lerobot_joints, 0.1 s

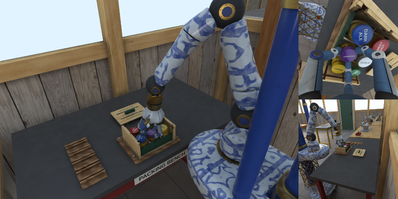R joints -22 14 18 133 -20 29 56, 347 205 75, 14 0 -99, 99 1 14, 37, tips 0 -26 145, 24 14 145, -22 13 145. Torso joints 544. Base. Camera -235 567 660, 73 -45 -52, -54 -84 -5
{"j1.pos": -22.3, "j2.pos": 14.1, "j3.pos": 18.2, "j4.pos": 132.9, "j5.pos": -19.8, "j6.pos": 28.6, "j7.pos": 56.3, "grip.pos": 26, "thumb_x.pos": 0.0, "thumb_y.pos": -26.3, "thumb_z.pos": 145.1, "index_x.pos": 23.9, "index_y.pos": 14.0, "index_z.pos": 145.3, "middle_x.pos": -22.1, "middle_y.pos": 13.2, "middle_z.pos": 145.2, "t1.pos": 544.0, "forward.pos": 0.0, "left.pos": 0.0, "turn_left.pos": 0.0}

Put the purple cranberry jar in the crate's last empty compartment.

{"j1.pos": -22.4, "j2.pos": 14.1, "j3.pos": 18.1, "j4.pos": 132.9, "j5.pos": -19.9, "j6.pos": 28.6, "j7.pos": 56.4, "grip.pos": 16, "thumb_x.pos": 0.0, "thumb_y.pos": -16.3, "thumb_z.pos": 142.1, "index_x.pos": 9.9, "index_y.pos": 7.0, "index_z.pos": 140.2, "middle_x.pos": -9.1, "middle_y.pos": 6.2, "middle_z.pos": 140.2, "t1.pos": 544.0, "forward.pos": 0.0, "left.pos": 0.2, "turn_left.pos": 0.0}
